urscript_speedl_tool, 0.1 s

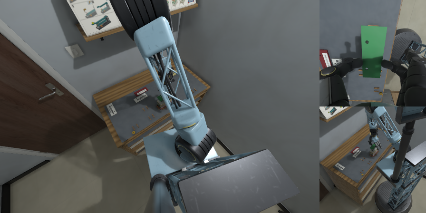R 41 776 560, 0 100 0, 57 0 -82, 46, tips 0 -37 160, 30 96 176, 0 32 160, -30 94 176. Base. Camera 1736, 0 86 50, 100 0 0

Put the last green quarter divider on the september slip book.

speedl(in_tool([0.000, 0.007, 0.028, 0.00, 0.00, 0.00]), a=5)
rq_move(202)
set_thumb([0.000, 0.008, -0.012])
set_index([0.000, -0.009, -0.001])
set_middle([0.000, 0.012, 0.010])
set_ring([0.000, 0.000, 0.000])
set_base([0.000, 0.000, 0.00])
